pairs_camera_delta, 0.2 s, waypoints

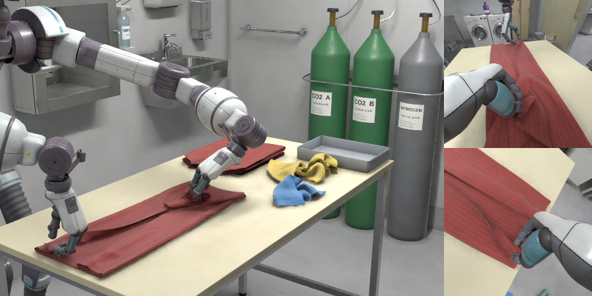R -434 242 1673, -51 64 57, 63 73 -26, 19, tips 22 38 153, 30 77 154, 6 78 154. L -74 138 2003, -38 76 53, 53 -28 80, 7, tips 22 -47 152, 30 -73 154, 6 -75 154. Base. Camera 764, 0 -96 -29

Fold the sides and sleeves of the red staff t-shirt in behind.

R: position x=+0 y=+0 z=+0 rotation rx=-0.5 ry=+0.1 rz=-0.5 grip=-1 thumb thumb_x=+0 thumb_y=-1 thumb_z=+0 index index_x=+0 index_y=+1 index_z=+0 middle middle_x=+0 middle_y=+0 middle_z=+0 | L: position x=+0 y=+0 z=+0 grip=+2 thumb thumb_x=+0 thumb_y=+2 thumb_z=+1 index index_x=+0 index_y=-1 index_z=+0 middle middle_x=+0 middle_y=+1 middle_z=-1
